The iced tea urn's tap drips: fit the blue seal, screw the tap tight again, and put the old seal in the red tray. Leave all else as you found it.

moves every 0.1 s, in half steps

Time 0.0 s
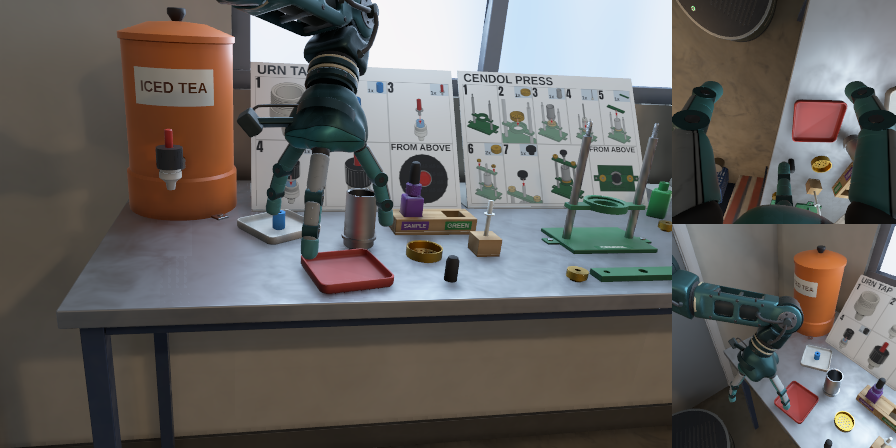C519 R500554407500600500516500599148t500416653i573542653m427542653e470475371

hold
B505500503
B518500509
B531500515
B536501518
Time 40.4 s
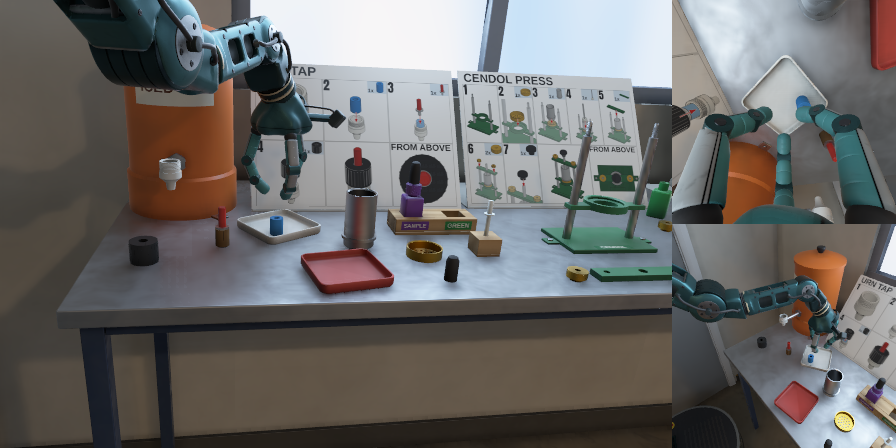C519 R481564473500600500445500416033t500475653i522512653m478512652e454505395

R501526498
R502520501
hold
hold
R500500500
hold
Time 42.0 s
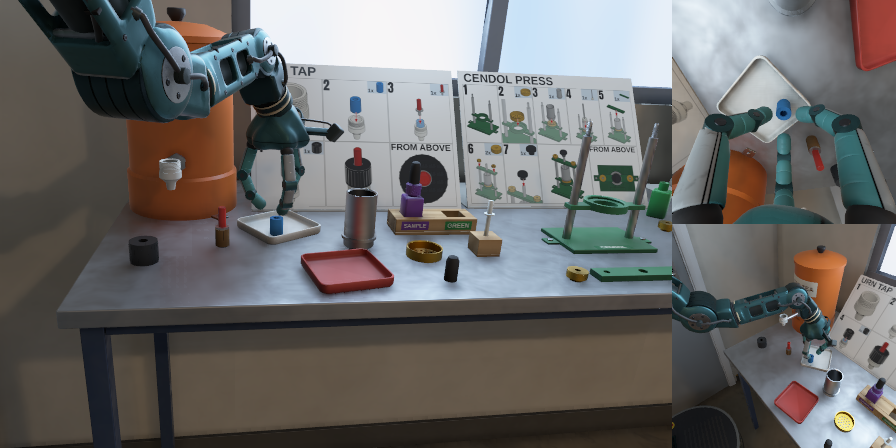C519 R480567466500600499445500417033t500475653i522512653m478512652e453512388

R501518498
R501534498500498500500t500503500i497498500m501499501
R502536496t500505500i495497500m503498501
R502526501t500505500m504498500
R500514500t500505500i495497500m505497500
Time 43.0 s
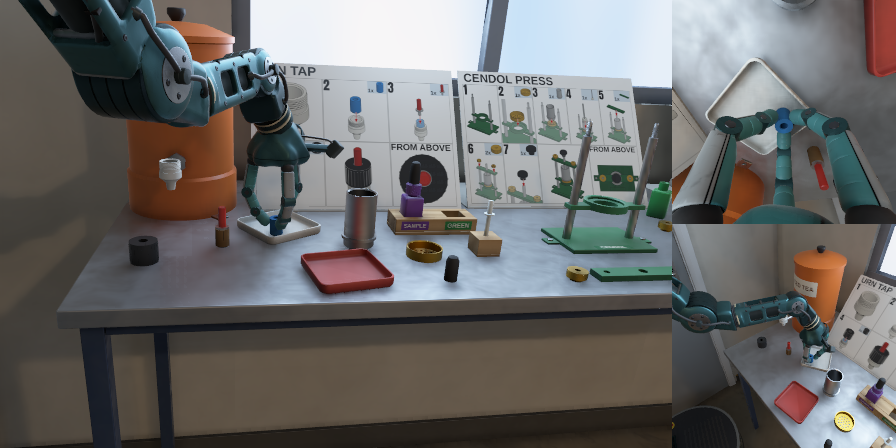C519 R481574465500600499445499416018t500483653i514508653m485509653e453512388

R497464501t500511494i486492491m514492491
R493456501
R485464499500498500500
R474486497500496500500
R466506495500496500500
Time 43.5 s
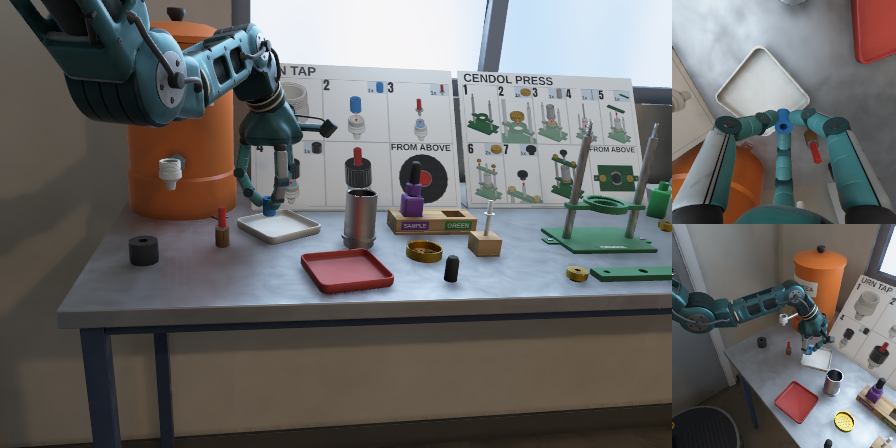C519 R477566465500600500447500415016t500484652i513508652m485508652e451513387

R474510497
hold
hold
hold
hold
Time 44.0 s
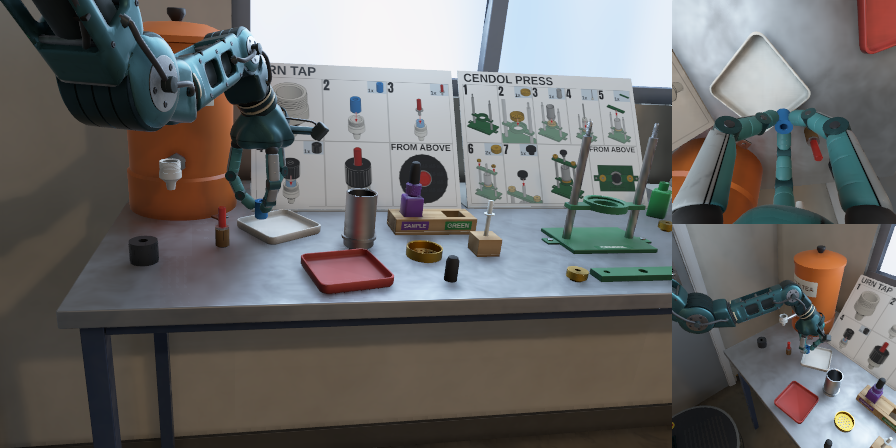C519 R474567465500600500447500415016t500484652i513508652m485508652e450514386

hold
R500492500e501494498
R500480500e501480498
R500464500e500466500
R498452499e500458500
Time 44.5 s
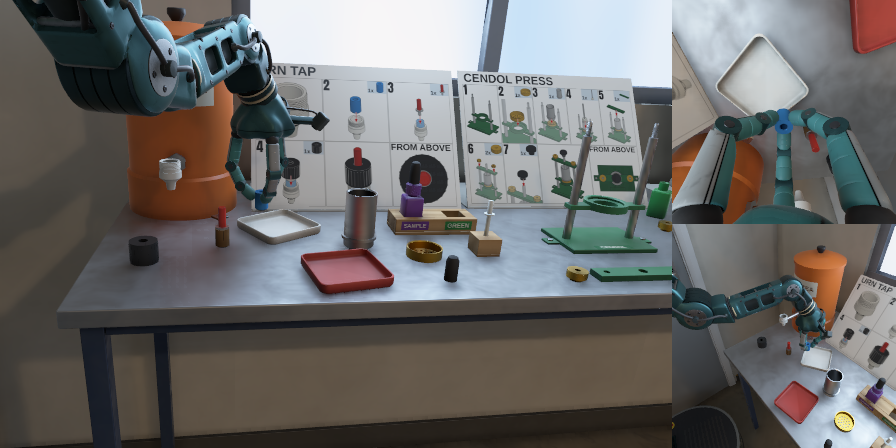C519 R475562465500600500447500415016t500484652i513508652m485508652e450510386

R498444499e500456500
R500450500e500456500
R500458500e500458500
R500460500e500458500
R500460500e501458498
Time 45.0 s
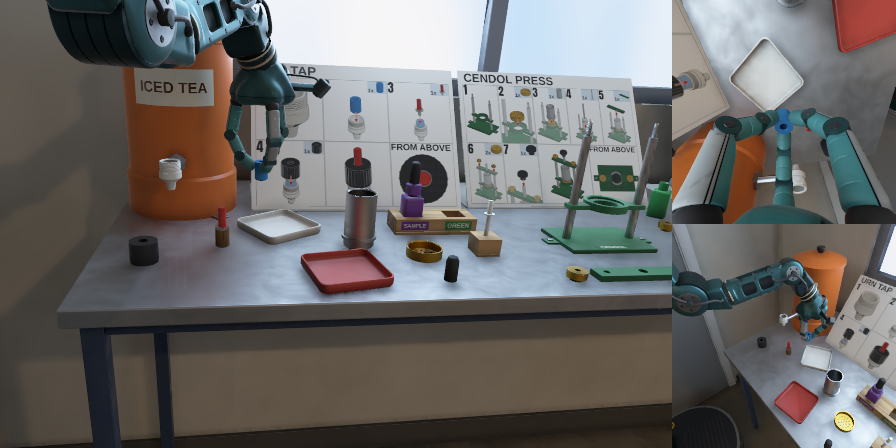C519 R474550465500600500447500415016t500484652i513508652m485508652e450499386

R500458500e500458500
R501460498e500460500
R500458500i487491492m512492493e500460500
R500460500i487491492m512492493e500460500
R500464500i488491492m512492493e500460500
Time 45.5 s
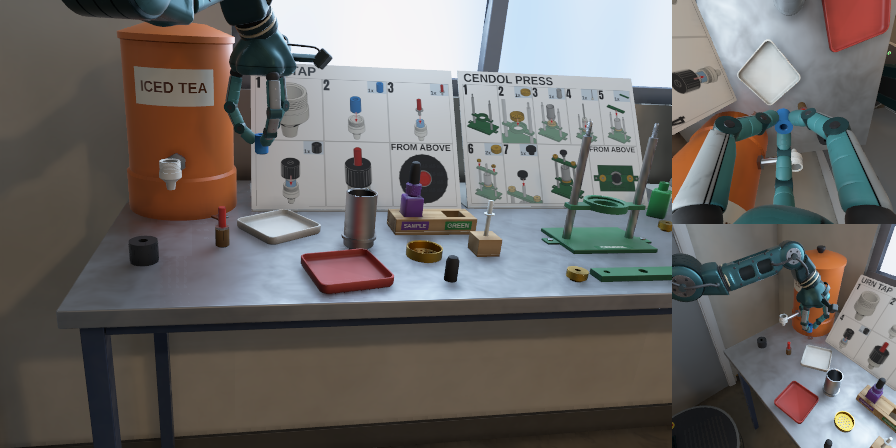C519 R474539465500600500447500415016t500484652i513508652m485508652e450488386

R500476500i488491492m512492493e501462498
R500490500i488491492m512492493e501478498
Ri488491493m512492493
Ri488491493m512492493
Ri488491493m512491493
R500498500i488491493m512491493
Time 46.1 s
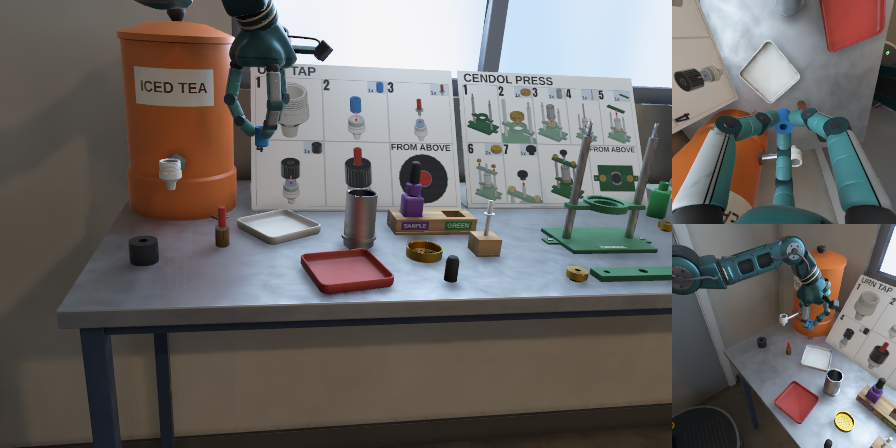C519 R474537465500600500447500415016t500484652i513508652m485508652e450484386

R498494499i488491493m512491493
R486480497500498500500t500511495i488491493m512491493
R467470494500496500500i488491493m512491493
R435480490500494500500i488491493m512491493
R406498486500492500500i488491493m512491493
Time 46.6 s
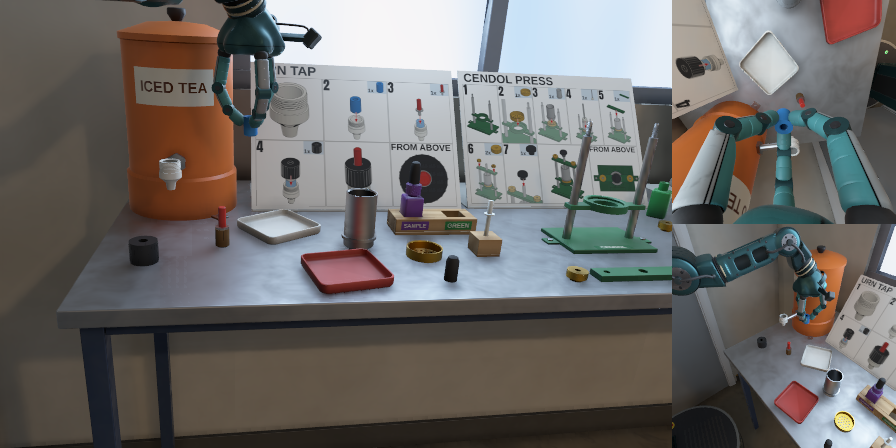C519 R468533464500600500449500414016t500484652i513508652m485508652e447485384

R383512481499490497500i488491493m512491493
R380520479499488497500i488491493m512491493
R399526482500490500500i488491493m512491493
R428528486500492500500i488491493m512491493
R461530493i488491493m512491493
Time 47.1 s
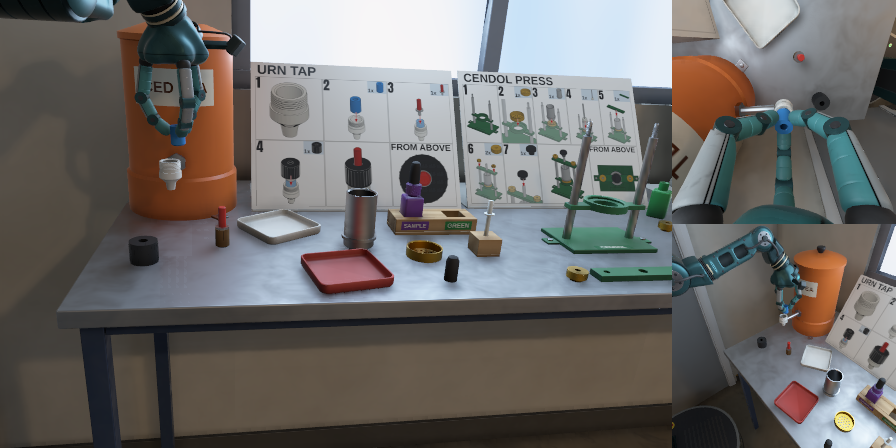C519 R441538460502600501457501410016t500484652i513508652m485508652e436490378

R484528496i488491493m512491493
R498518499i488491493m512491493
Ri488491493m512491493
R500500500i488491493m512491493
Ri488491493m512491493
R500500500i488491493m512491493
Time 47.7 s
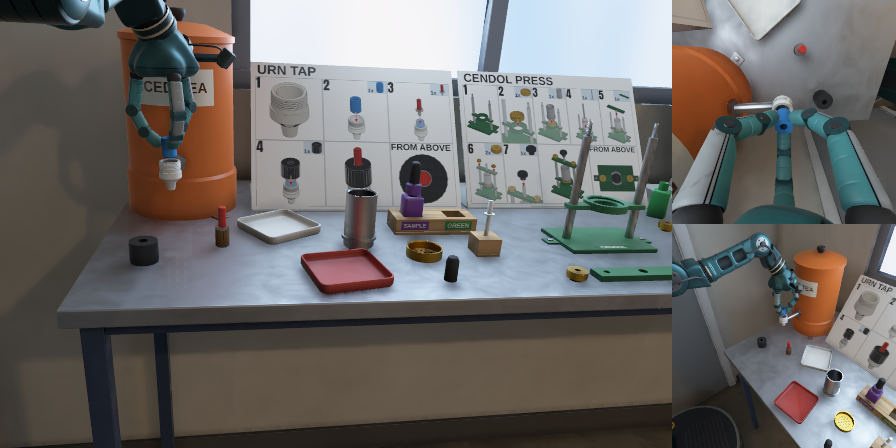C519 R439542459502600500457501410016t500484652i513508652m485508652e435490377

R501506503498500504500i488491493m512491493
R502516505i488491493m511491493
R503526504i488491493m511491493
R500530500i489491493m511491493
R501520498i488490493m512490493
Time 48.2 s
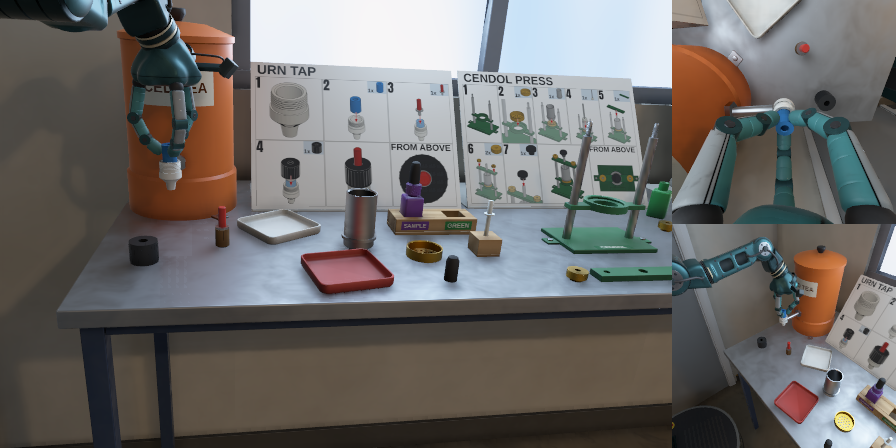C519 R439546460500600500457500410015t500485652i513508652m485509652e435490378

R500514500i488490493m512490493
Ri488491493m512491493
Ri488490493m512491494
Rt500507497i492493496m508493496
Rt500502499i498498499m503498499
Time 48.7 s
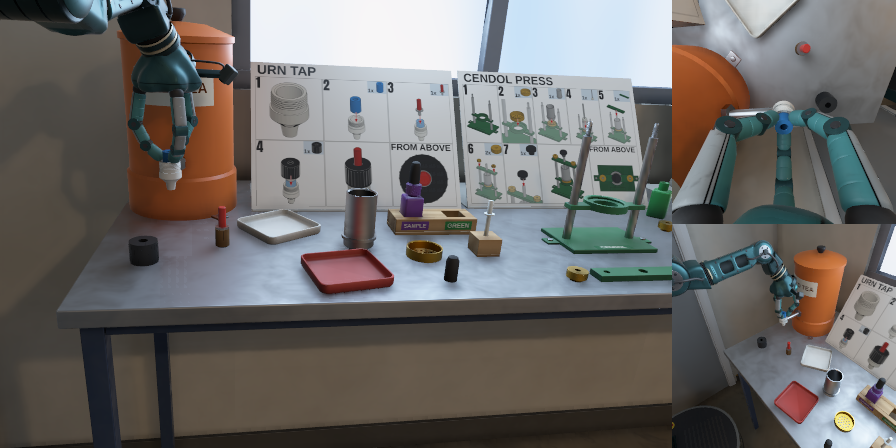C519 R439547460500600500457500410016t500484652i513508652m485509652e435490378

Rt500499500i501500500m499500500
Rt500499500i501501500m499501500
Rt500498500i501501500m498501500
Ri502501500m497501500
Rt500494499i506503499m494503500
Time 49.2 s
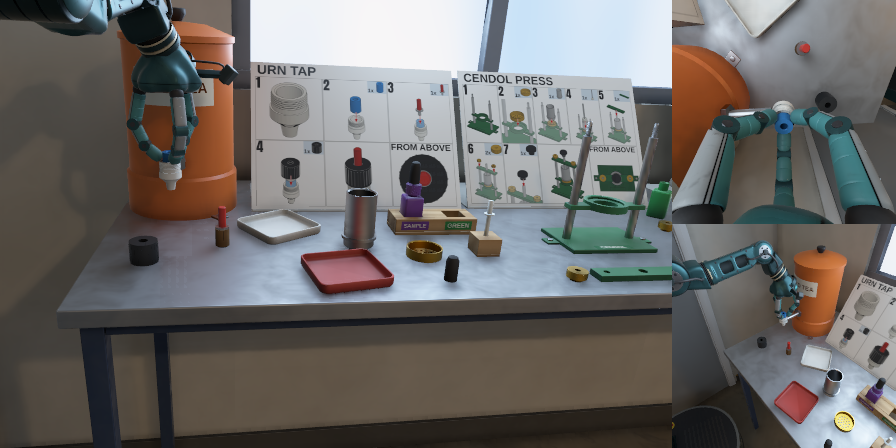C519 R439548460500600499457500410021t500481652i516509653m483510652e435490378

Rt500494500i505503500
Rm497502500
hold
R502496501t500503500i498499500m502499500
R500480500t500502499i497498499m503499499
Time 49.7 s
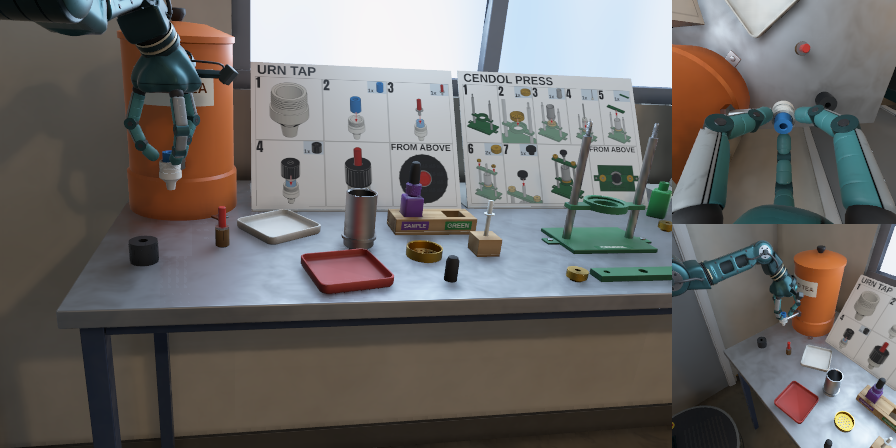C519 R439547460500600500457500410031t500476652i520512652m479512652e435490378

R503464499t500506498i492495497m507496497
R507462495499498502500t500500501i499500500m500500501
R518470487499496502500t500503499i496498498m503498499
R536486476500494500500t500499501i503502502m498501502
R551504468500492500500
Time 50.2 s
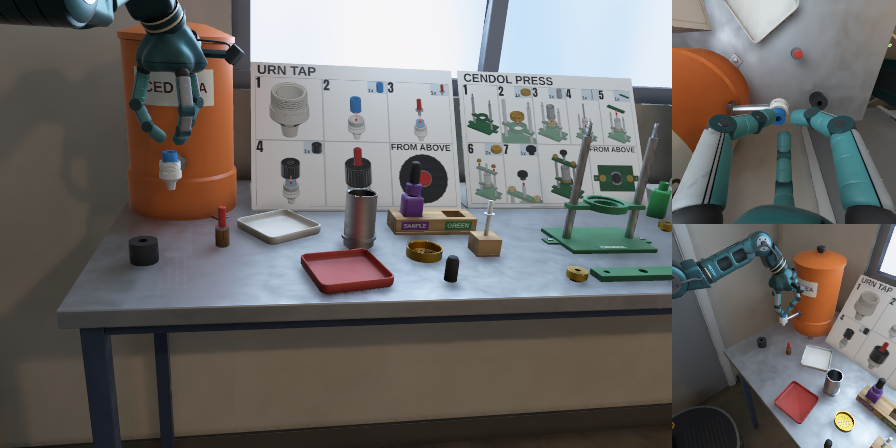C519 R443540457500600500460500408022t500480651i515509651m483510651e437491376

R564524466500492500500
R567540472500494500500
R562560486500496500500
R552572501
R529570509
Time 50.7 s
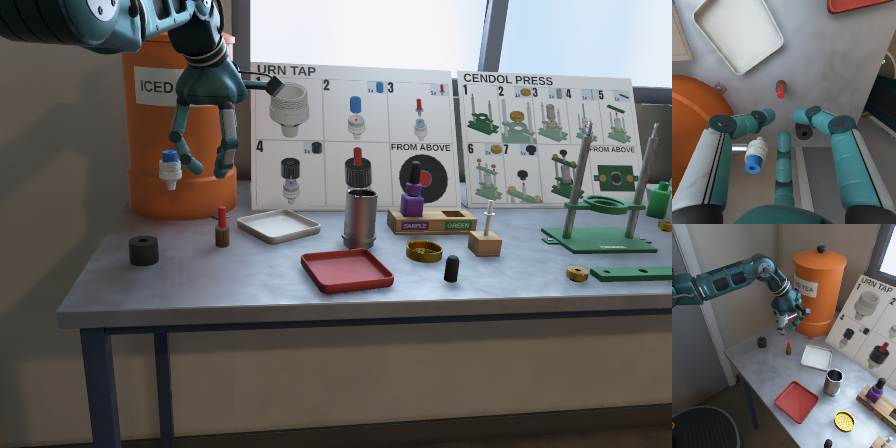C519 R459552452499600499464499407026t500479652i518510653m481511652e443494370

R511554513
R501536507
R500520504
R498510499
R500502500
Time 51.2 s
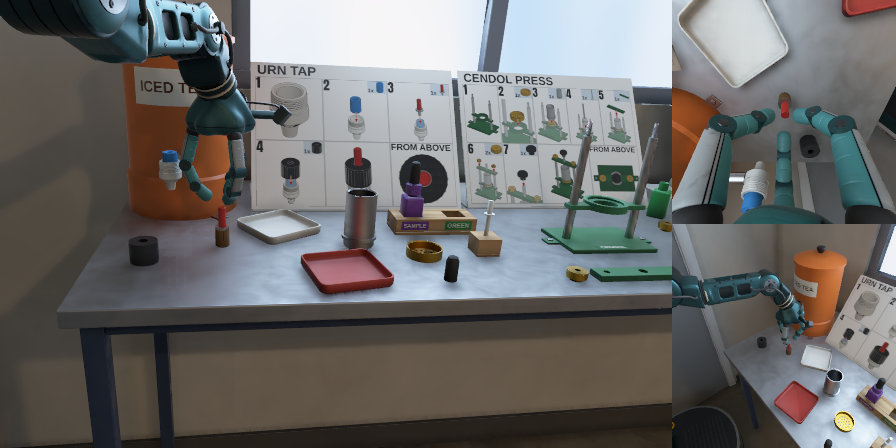C519 R460561454499600500464499407026t500479652i518510653m481511652e444493373

hold
hold
R501524498
R500544496t500502500i497498500m502499500
R500546496t500504500i495497500m504498500
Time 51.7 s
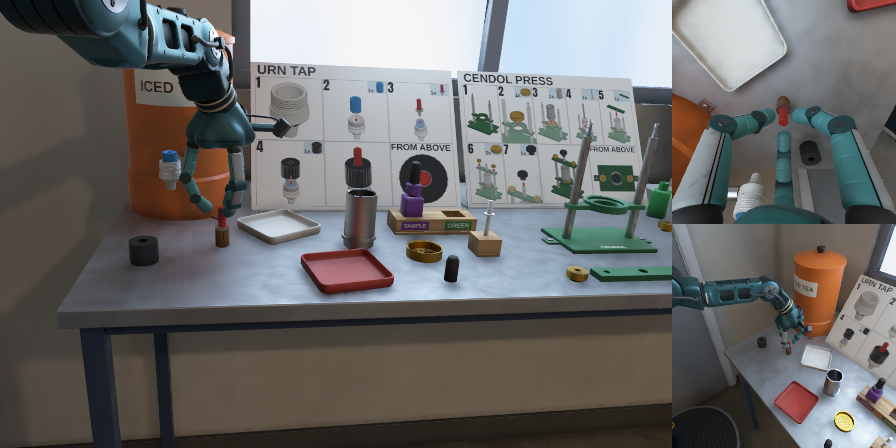C519 R460566453499600499464499407024t500480652i517510653m482510652e444492373

R500530500t500504500
R499516502t500504500i495497500m504497500
Rt500504500i495497500m504497500
Rt500504500i495497500m504497500
Rt500504500i495497499m505497500
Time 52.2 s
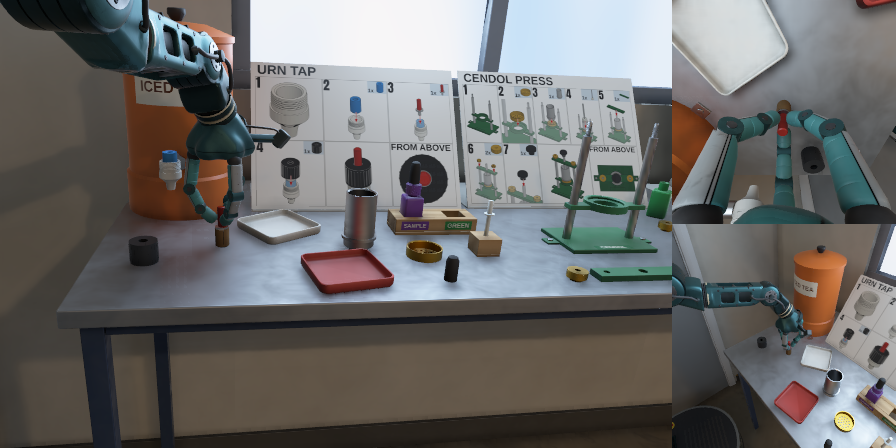C519 R460569453500600500464500407010t500486652i510506653m488507653e444492375

Rt500502500i499499499m505497500
R501498498i496498498m503499498
R500484500t500506497i491495495m507496495
R500468500t500508495i488493493m509495493
R499456502t500508496m509495495
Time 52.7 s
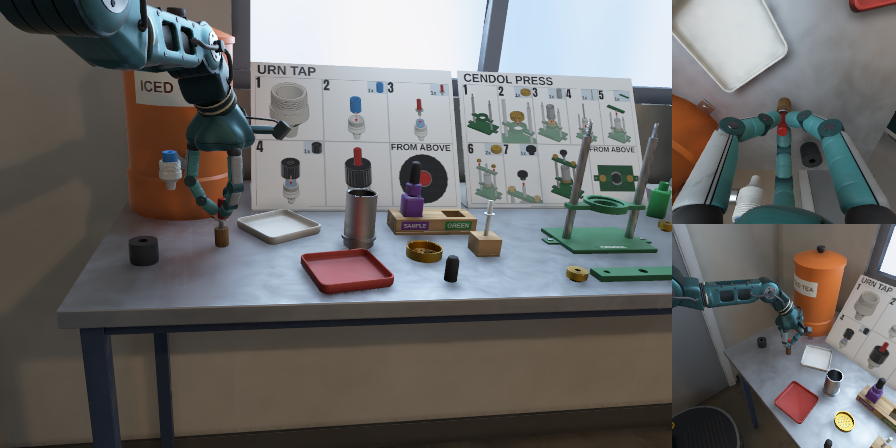C519 R460565453500600500464500407007t500487652i509505653m490506652e444492373

R498454499i490494494
R493468501503502499500
R488486505504504497500
R491498504503504499500
hold
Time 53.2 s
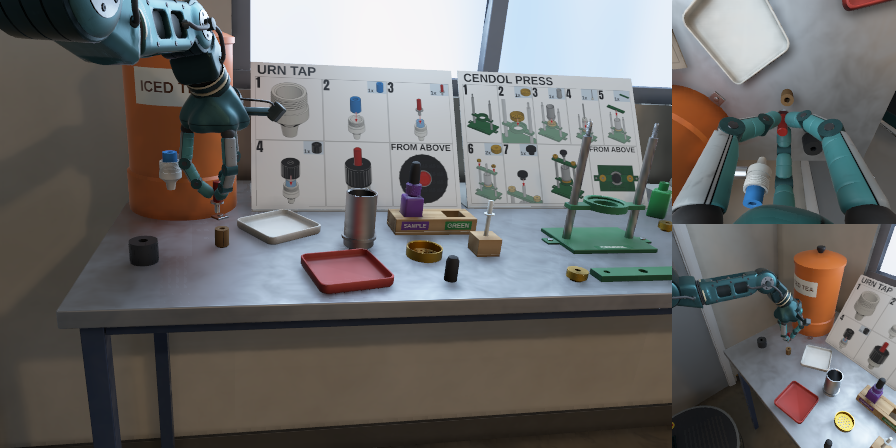C519 R458560454500600502462502408007t500487652i509505652m489506652e443493371

R500500500
hold
hold
hold
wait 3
R502468496
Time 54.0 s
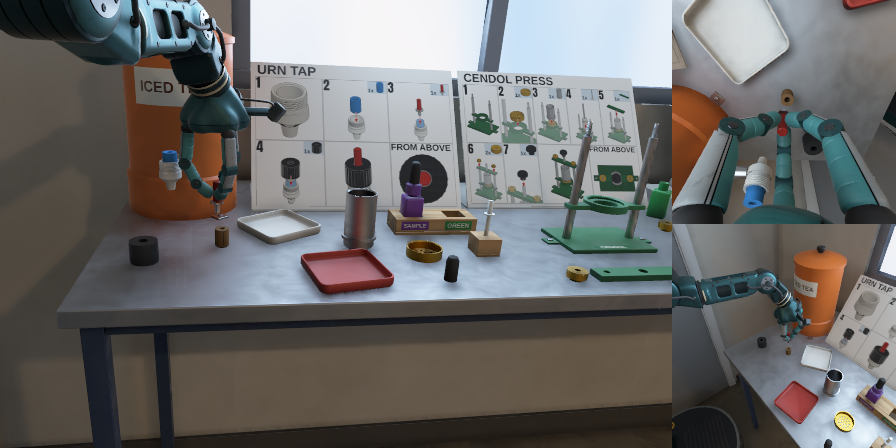C519 R458559454500600502462502408007t500487652i509505652m489506652e443493371

R502436492500504500500
R489416494499508502500
R468416501499512502500t500509495i489492493m510494494
R438416519499516502500t500510495i487492492m512493493
R418428531499520502500t500511495i487491492m512492493
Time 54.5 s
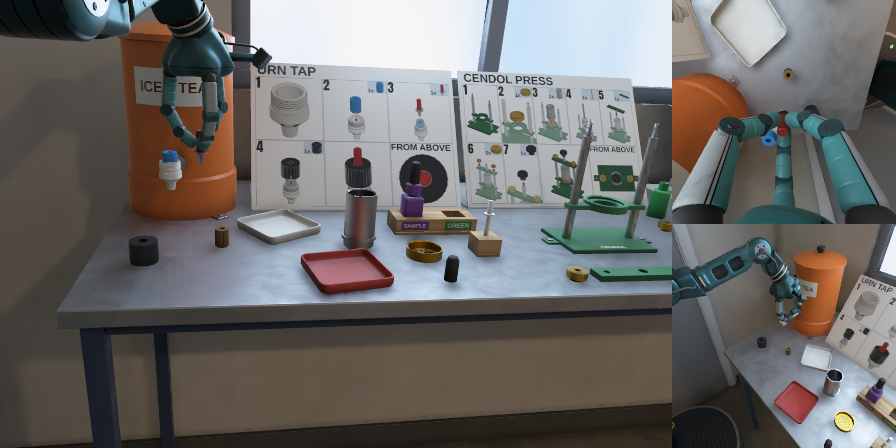C519 R450538455499600503453502412007t500487652i509505652m490506652e440493372

R421448533499518502500i487491492
R442474523499514502500t500509495i489492493m510494494
R466500513t500507497i491493495m508495496
R484518505i491493495
R496518500500502500500i491493495
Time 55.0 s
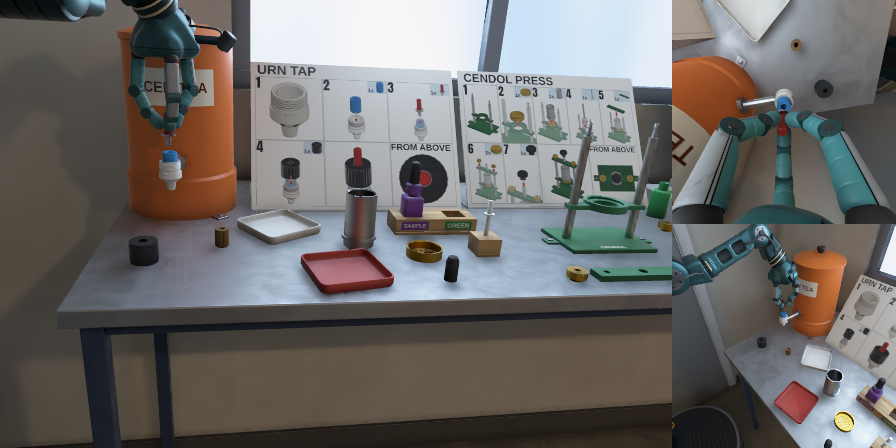C519 R439536460498600502446501416007t500487652i509505653m489506652e435490379

Rt500508496i491493494
R499500502i491493494
Ri491493494
R500500500i491493494
R501508498i491493494
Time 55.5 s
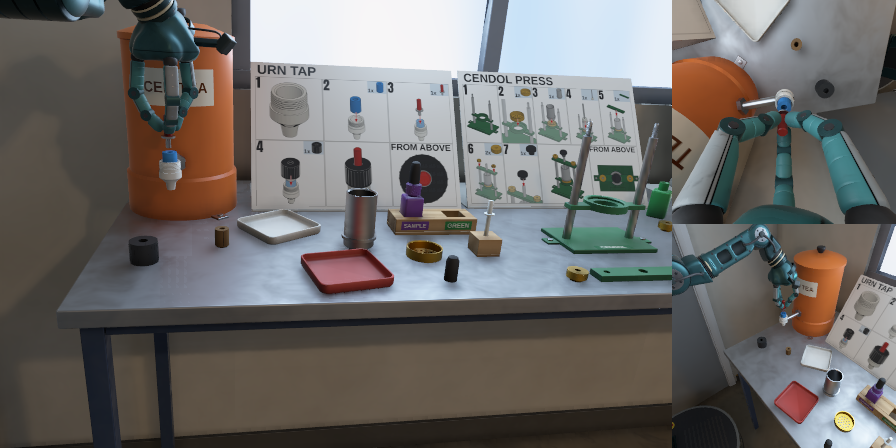C519 R439536460499600503445501417007t500487652i509505653m489506652e435490379

R503516499501500498500i491493495m508494495
R503524499i491493495
R500526500i491493495
R498520499i491493494
Ri491493494
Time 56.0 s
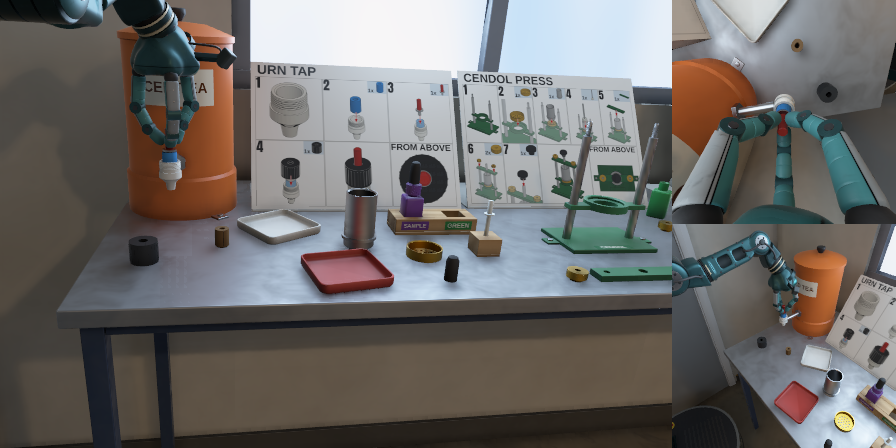C519 R439541460499600503445502417007t500487652i509505653m489506652e434490378

Ri491493494
Ri491493494
Ri491493494
Rt500507496i492494495m507495496
Rt500503498i496497498m503498498
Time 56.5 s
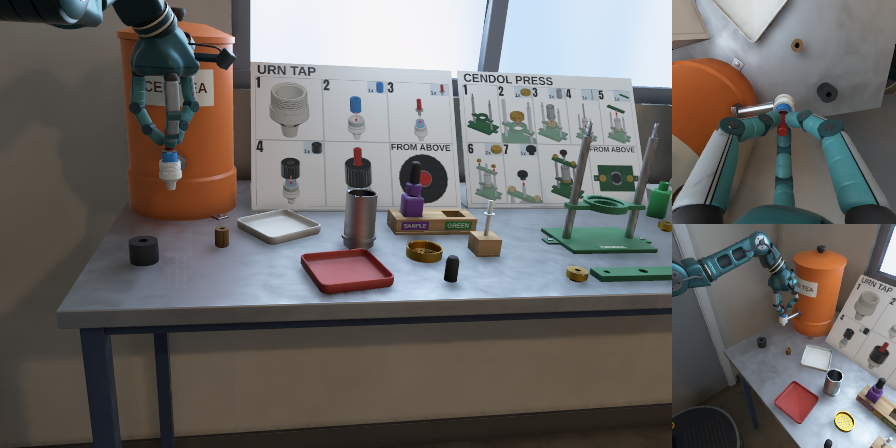C519 R439541460499600503445502417007t500487652i509505653m489506652e434490378

Rt500499500i501500500m499500500
hold
Rt500498500i502501500m499501500
Rt500498500i502501500m498501500
Rt500496500i503502500m496502500
Rt500494500i507504500m494503500
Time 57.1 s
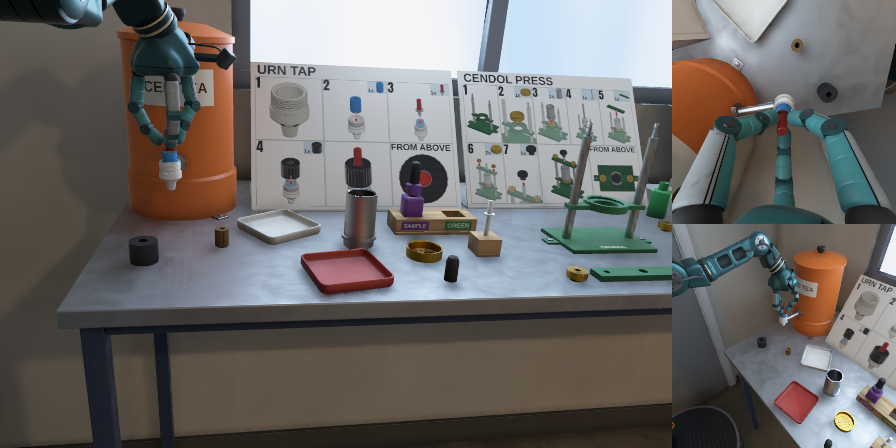C519 R439541460499600503445502417015t500483652i513507653m486508652e434490378

hold
hold
Rt500499500
R501486498t500495500i506503499m495503500
R501468498t500489500i510506499m490506500
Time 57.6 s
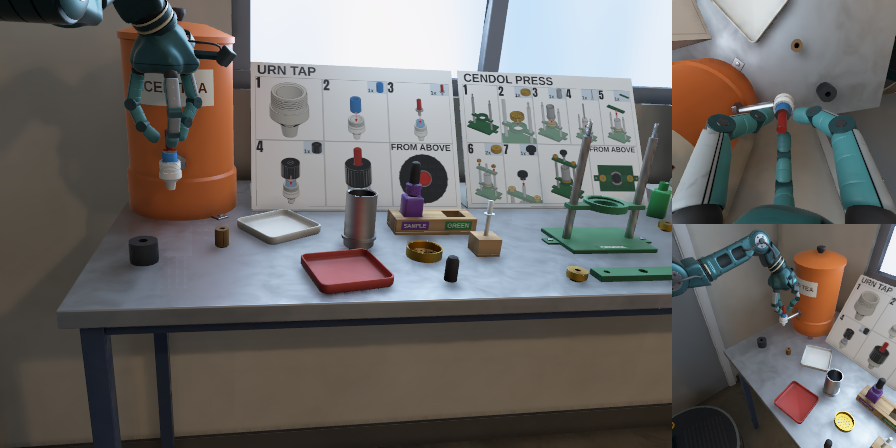C519 R439539459499600503445502417030t500476652i520511652m480511652e434490378

R502454496t500488500i511506500m489506500
R504450493498502499500
R512466477496508503500
R517492459495516504500
R516528445492524507500
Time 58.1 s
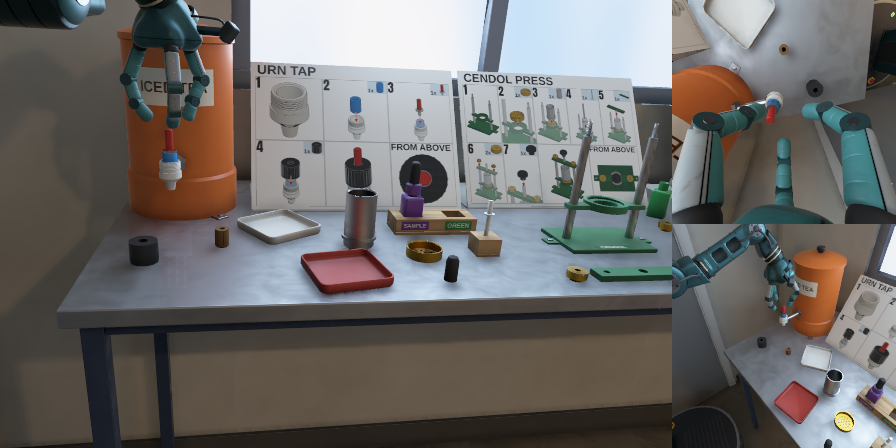C519 R442532453498600501439499421051t500466652i529517653m471517652e435491376

R506558442490528510500
R494580444487530511500
R482594449484528512500
R475598457484526514500
R475594462484524517500
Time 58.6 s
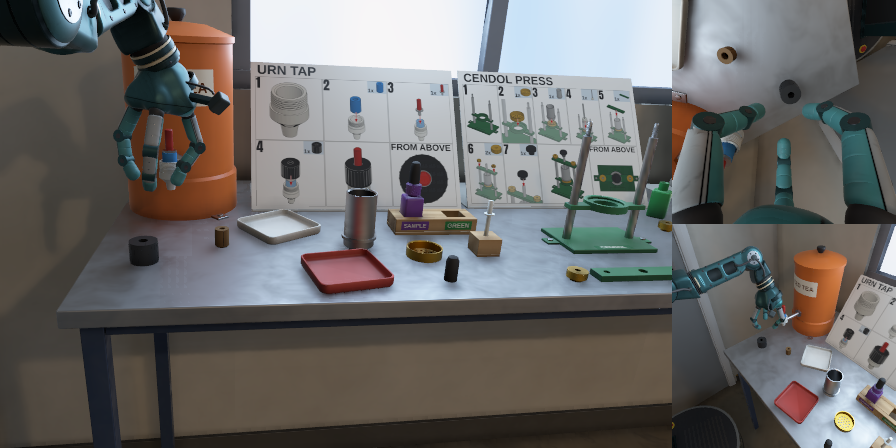C519 R438554440485598491422482440051t500466652i529517653m471517652e436495369

R480580469486518513500
R489566478491512509500
R495546488495506504500
R498528495
R499512502
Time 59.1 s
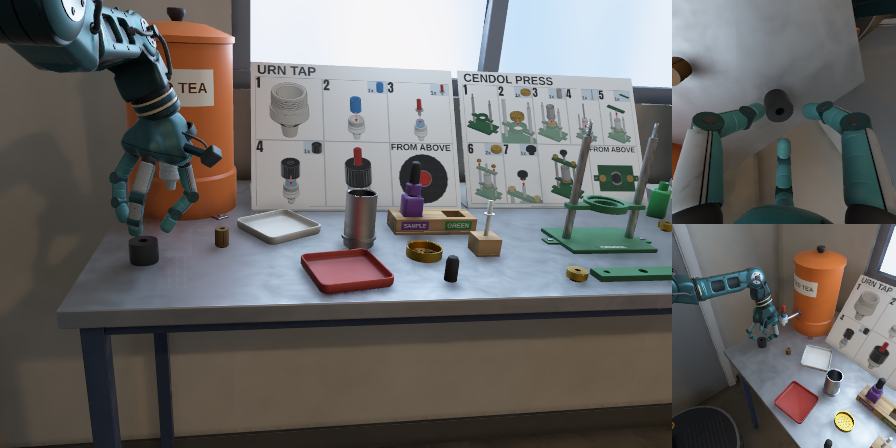C519 R435568436478597486419474447051t500466652i529517653m471517652e436494370

R499506502500500500500
hold
hold
R500522500
R500544500t500502500i497498500m502499500
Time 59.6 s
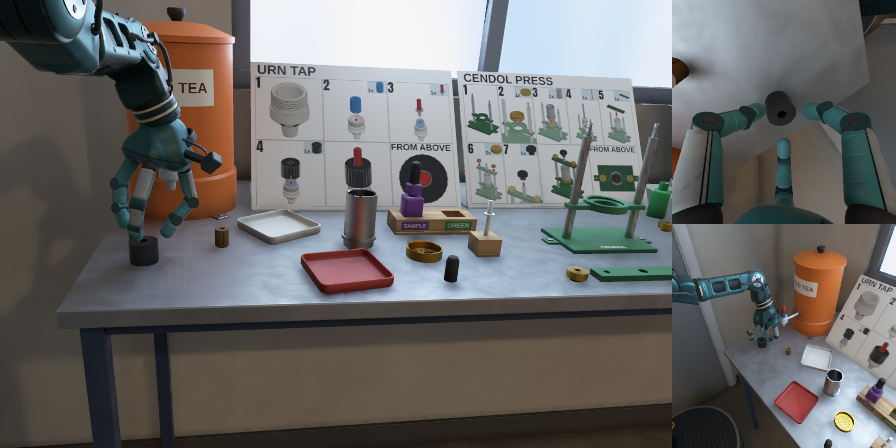C519 R435571436478597486419474447051t500466652i529517653m471517652e436494371

R498546499t500508500i495497500m507496500
R500532500t500510500m509495500
R500516500t500504500i495497500m504498500
Rt500504500i495497500m504498500
R499502497t500505498i493496497m507496497
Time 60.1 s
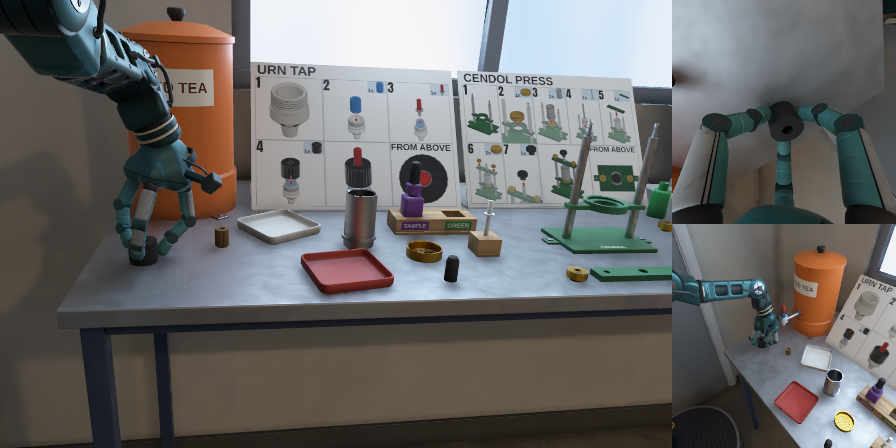C519 R435577436478597486419474447037t500474652i524514653m477513653e436493373

Rt500517493i480488489m521488489
Rt500521490i475486485m526485485
Rt500518492i477487488m523486487
R500490500i478488489m522487488
R500468500
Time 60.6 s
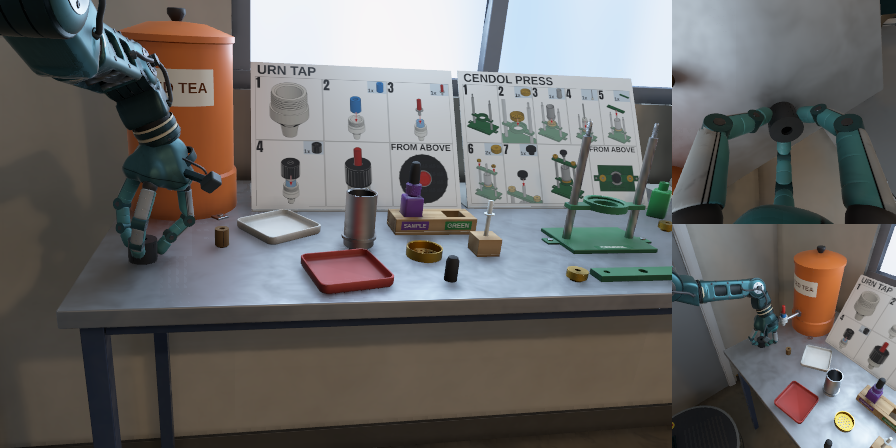C519 R435576436478597486419474447033t500476652i522513652m479512652e436493373

R500454504502498496500
R500452513507492490500
R501460519506488494500m522487488
R505470525498486504500m522487488
R506482523496486507500m522487488
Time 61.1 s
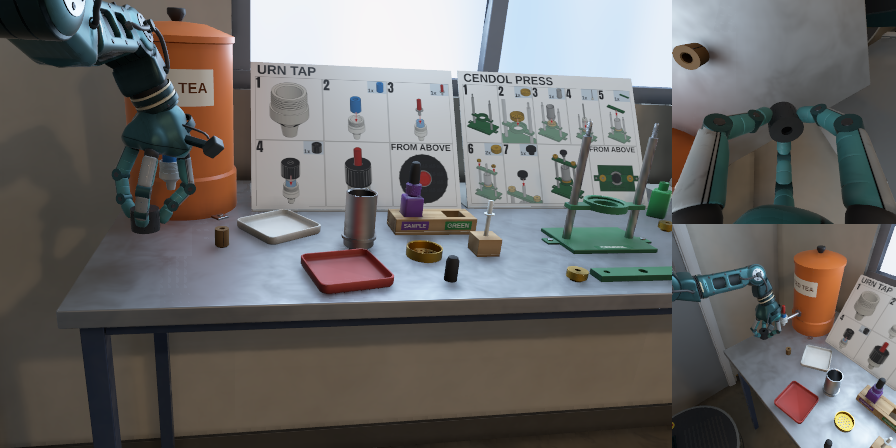C519 R436565440481597486423477440033t500476652i522513652m479512652e436494372

R502494513497492505500m522486488
hold
R500498500
hold
hold
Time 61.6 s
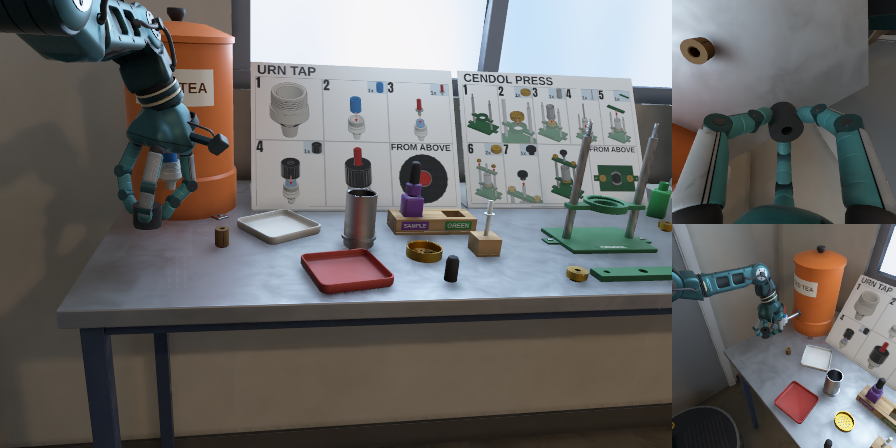C519 R436565441480597485425475439033t500476652i522513652m479512652e436493374

R500500500
hold
hold
hold
R506468497501500498500
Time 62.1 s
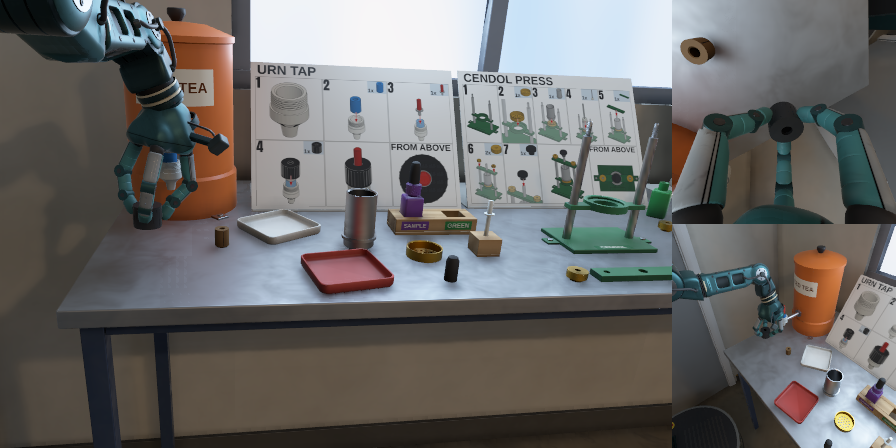C519 R436565441480597485425475439033t500476652i522513652m479512652e436493374

R514434494502498496500
R527404505504490493500t500519492i477487488m523485487
R533392518503482490500t500521490i474485485m526483484
R529388534502476492500t500524488i471483482m529482481
R517396545499472497500t500525487i470483481m530481480
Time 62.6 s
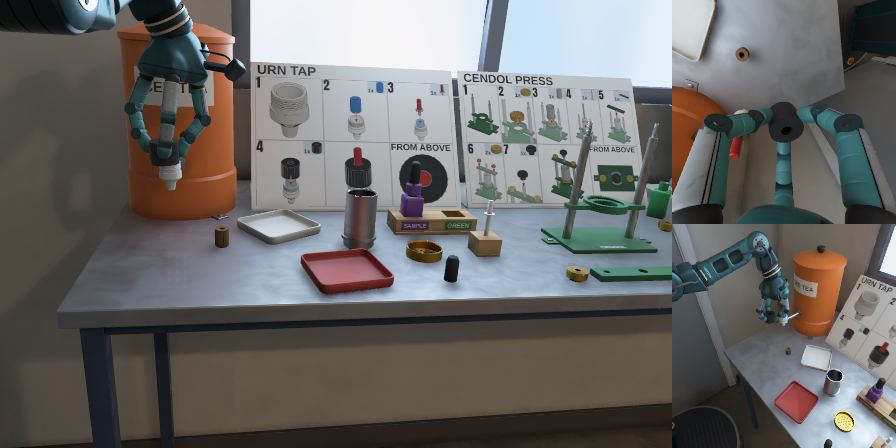C519 R443539445488598486433482428033t500476652i522513651m479512651e437492374

R501418557497470501500i471483482m529481481
R488442561495468504500t500524488m529482481
R481466560494472506500m529482481
R482486551495476504500m529482481
R487506534498484504500m529482482
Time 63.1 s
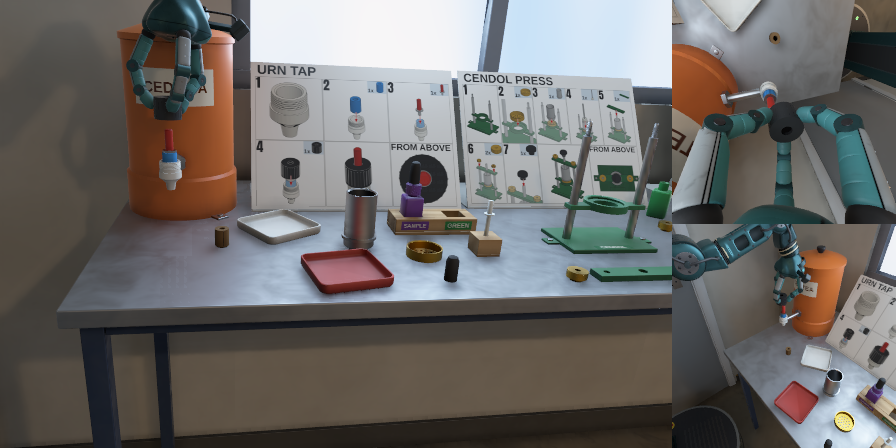C519 R440528459489597479453477415033t500476651i522513651m479512651e438481390

R492520519499492502500m528482482
R499518506499498502500m528482482
Rt500523488i471483483m528482482
Rm528482482
Rm528482482
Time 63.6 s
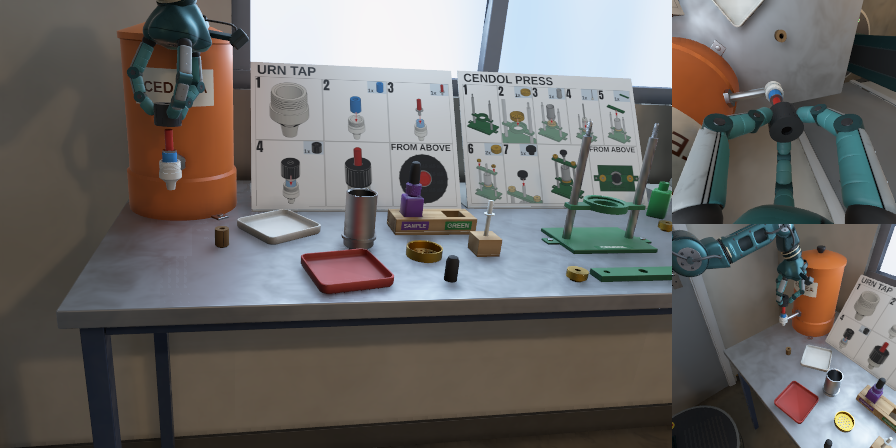C519 R439531460489597478455476414033t500476651i522513652m479512651e438479392

Rm528482482
R498502499503500499500t500524488i471483482m529481481
R498504499506500497500m529481481
R498512499508500498500m529481481
R498522499505500498500m529481481
R500532500503500499500m528481481
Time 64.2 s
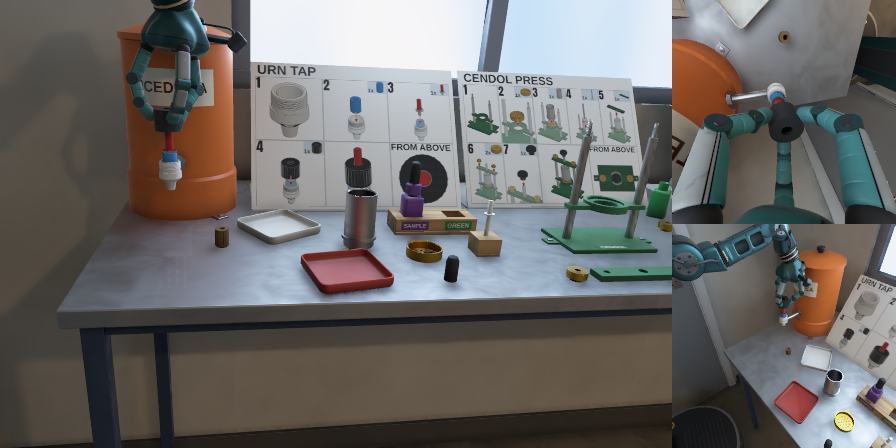C519 R439534460490598483454480413033t500476651i522513651m479512651e437482390

R500538500m528481482
R500544500m528481482
R500542500m528481482
R500538500m528481482
R501530498m528481482
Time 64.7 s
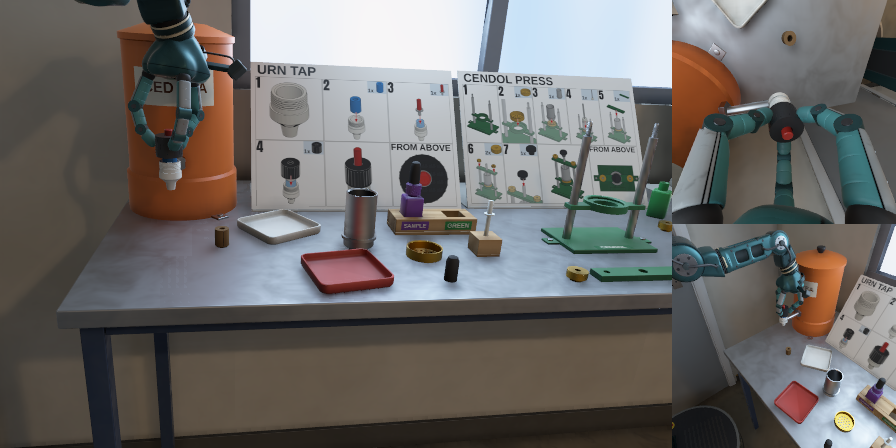C519 R439544461490598483454480413033t500476651i522513651m479512651e437482389

R501518498m528481482
Ri471483483m528481482
Rm528481482
Rm528481482
R500500500500508500500t500522489i473484485m526482484
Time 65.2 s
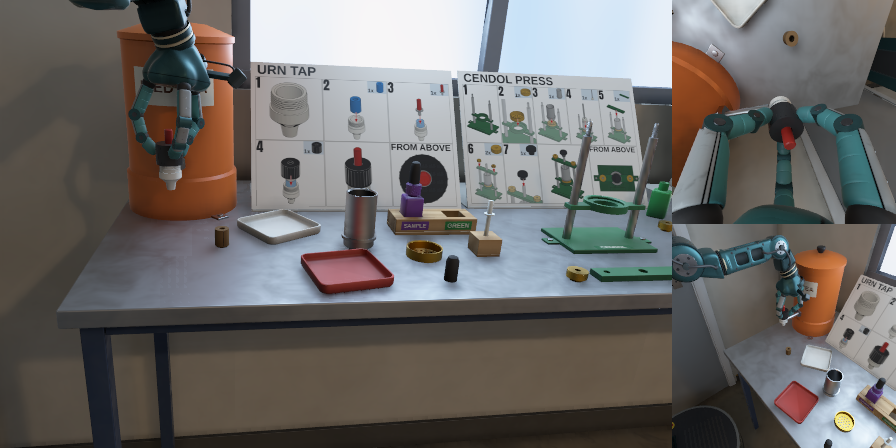C519 R439546460490598483454480413033t500476651i522513651m479512651e437482389

R501500498500548500500t500519491i477486488m523484487
R502500496499592502500t500517493i479488490m520485489
R502502496497616501500t500516493i481489491m519486490
R502502496497622501500t500515494i482490492m517487491
R500502496499624502500t500514494i483490492m516487491
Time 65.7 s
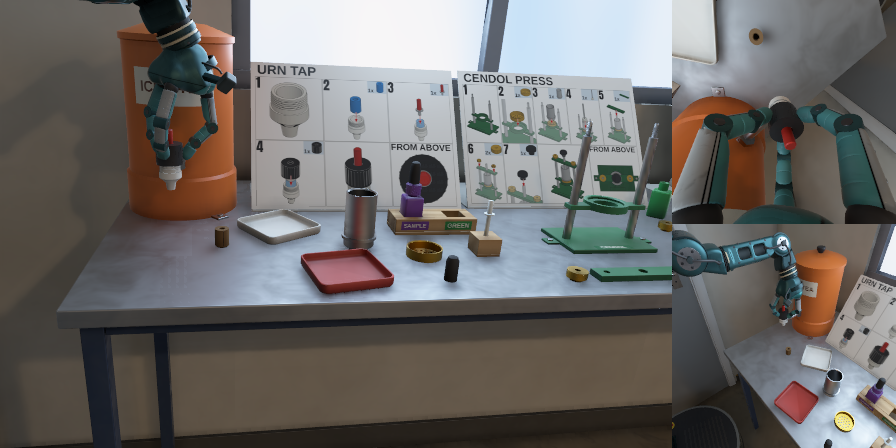C519 R439546460480598494408479468033t500476652i523513652m479512652e436479393

R500502496499624502500t500513494i484491493m515488492
R499502497497622501500i485491493m515488492
R497502496497622501500t500513495m514488493
R497502496500622500500m515488492
R496502498500622500500t500514494i484490492m516487491
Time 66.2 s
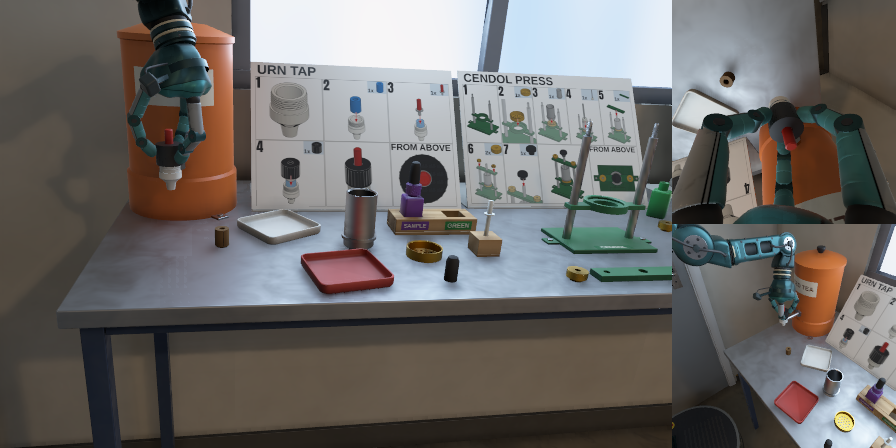C519 R440546460485598516430478568034t500475652i523513652m479512652e437474398

R496502498499622502500m516487491
R496502500499622502500i484490493m515487492
R495502502501622503500m515487492
R495502502501624503500m516487491
R496502503501624503500m516487491
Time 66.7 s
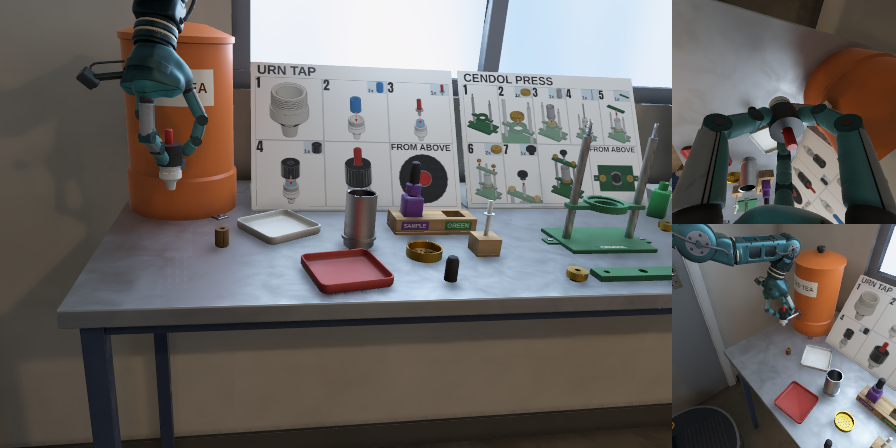C519 R439546459507597521527478594034t500476652i523513652m479512652e439472399

R495502504501622503500m516487491
R497502505502622501500m515487491
R497502505502616501500t500510496i488492495m512490494
R498502504501580503500t500504499i496497499m504497499
R499502502501542503500t500499500i501500500m499500500
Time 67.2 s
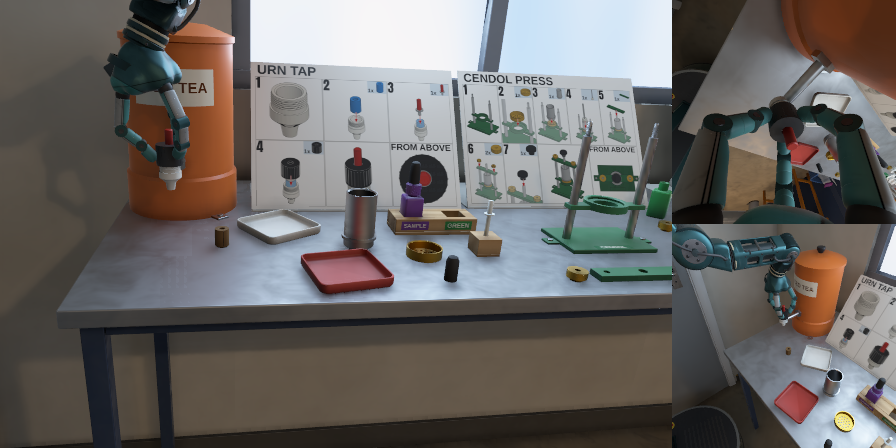C519 R439546460521598506593478529034t500475652i523513652m478513652e440475396

R499502502502516501500t500499500
R502502501503498499500t500498500i501501500m499501500
R502502501503454499500t500498500i502501500m498501500
R503500499500406500500t500494500i504503500m495503500
R503498499500382500500t500493500
